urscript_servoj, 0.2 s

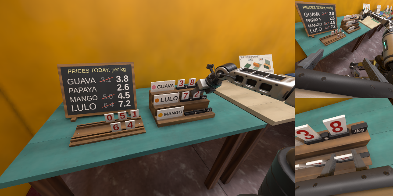R joints 82 97 -79 90 -99 54 16, 445 -618 134, 61 -22 -76, -33 -94 0, 43. L joints 21 76 31 107 -42 95 -27, 313 309 355, 27 -84 -48, -94 -33 4, 110. Torso joints 359. Head -33 29. Camera 116 -50 419, 73 -48 -49, -55 -84 0
servoj([1.4301, 1.6926, -1.3822, 1.5769, -1.7356, 0.9343, 0.2767]) # right
rq_move(155) # right
servoj([0.3612, 1.3327, 0.5445, 1.8727, -0.7280, 1.6553, -0.4715]) # left
rq_move(0) # left
set_torso([0.359])
set_head([-0.5800, 0.5065])

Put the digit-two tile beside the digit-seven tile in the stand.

servoj([1.4241, 1.6934, -1.3886, 1.5776, -1.7367, 0.9226, 0.2795]) # right
rq_move(178) # right
servoj([0.3614, 1.3336, 0.5433, 1.8729, -0.7276, 1.6542, -0.4719]) # left
